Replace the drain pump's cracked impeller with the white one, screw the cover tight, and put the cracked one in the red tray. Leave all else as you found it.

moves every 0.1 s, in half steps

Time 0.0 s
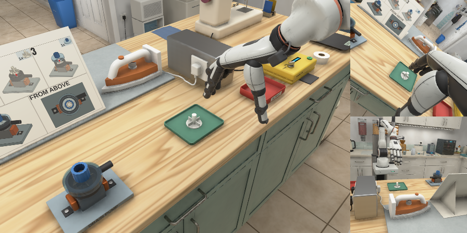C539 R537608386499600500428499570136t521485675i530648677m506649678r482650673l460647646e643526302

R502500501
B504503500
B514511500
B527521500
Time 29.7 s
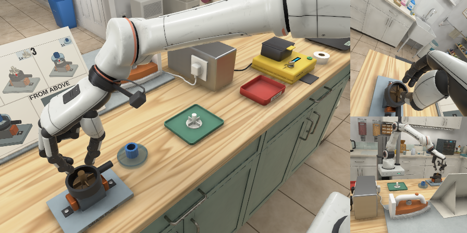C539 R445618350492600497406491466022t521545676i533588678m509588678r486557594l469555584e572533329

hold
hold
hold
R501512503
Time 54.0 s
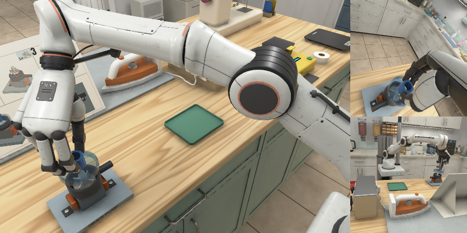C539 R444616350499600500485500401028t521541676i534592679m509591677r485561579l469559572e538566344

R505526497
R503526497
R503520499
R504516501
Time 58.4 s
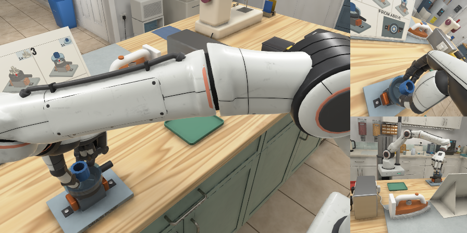C539 R443626349501600500508500600043t521534676i534599678m508599678r485560583l469558575e548547315

R504494501499420502500m501500500r500498507l500499505
R504494501499416502500r500500505l501500504
R504494499499414504500r500500503l501500502
R504494501499420504500i500499500r500500503l501499503
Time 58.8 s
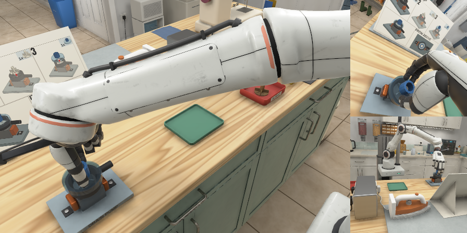C539 R444626349502600500455500590044t521533676i534600678m509599678r485558590l469556581e564536317

R504494501499430504500l500500502
R504496501499438504500r500499502l501500502
R504496501497444503500t501500500l501500501
R503494503497450503500r500500501
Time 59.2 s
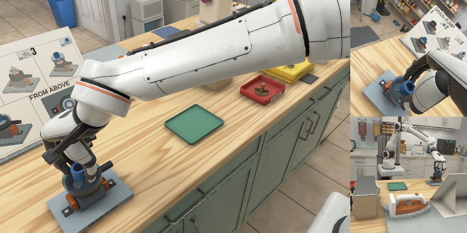C539 R444625349501600501414501551044t521533676i534599678m509599678r486557594l470556584e572532320

R503494505499454504500
R503496503499456502500
R503498503497456501500
R501496503497456501500
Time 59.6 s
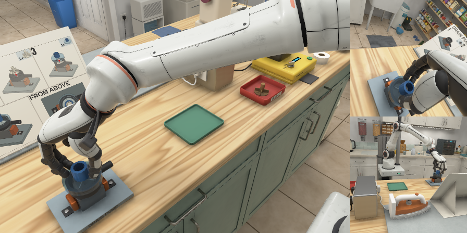C539 R444625349501600501402500519044t522533677i534599678m509599678r486557594l470556584e573532323

R501496503497456501500
R503496503497456501500
R504498501497454501500
R502496501497452501500
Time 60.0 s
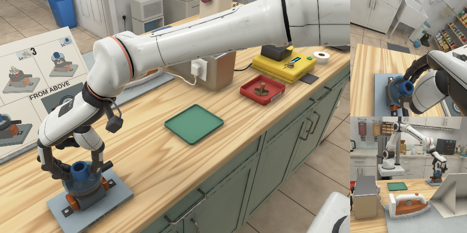C539 R444625350500600502401500485044t522533677i534599678m509599678r486557594l470556584e570534327

R501496503496446501500
R501496503496438501500
R501498503498432499500
R502498501498426499500
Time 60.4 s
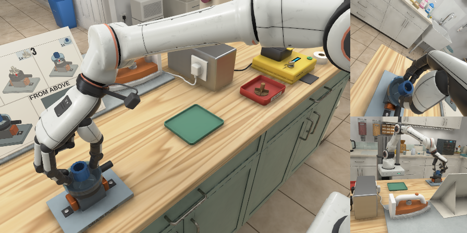C539 R443625350499600502418500443044t522533677i534599678m509599678r486557594l470556584e562540333

R504498501496420499500
R503498503497424497500
R503498503497434497500
R504498501499436497500
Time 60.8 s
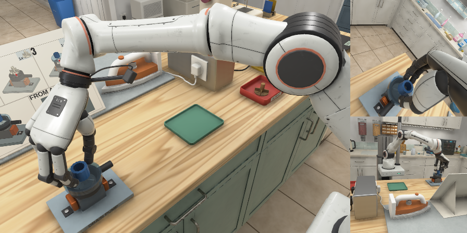C539 R443625350498600501461500408044t522533677i534599678m509599678r486557594l470556584e547554341

R502498501499448497500t500504500i500496500m500496500
R503498499499472496500t500510500i500491500m500490500
R504500499499490496500t500503500i500499500m500499500
Rt501511497i499496498m500497498r500500497l500500498
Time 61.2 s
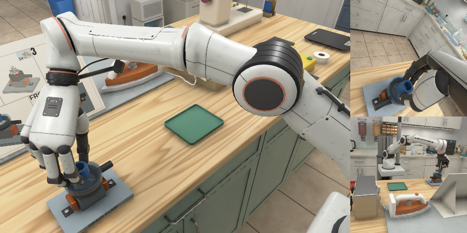C539 R443625350499600501486501401032t522539677i534594678m509593678r486557594l470556584e539564343

Rt502521493i498491497m499493496r500500496l501500496
Rt502524492i498488497m499489496r500500496
R503496499500510500500t502522493m499492497r500500496l501501496
R503496497500532500500t502524493i498487497m500491497r500500496l501501496
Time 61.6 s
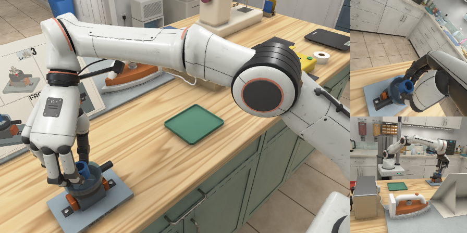C539 R444625350500600501483500401028t522543675i533593677m508591676r486557589l470556580e539564343

R503496497499550502500t503525492r500501496
R503496499499556502500r500501496l500501497
R503496499499564502500t504529490i498487496m500490496r500501496l500501497
R503496497501574503500r500501496l500501497
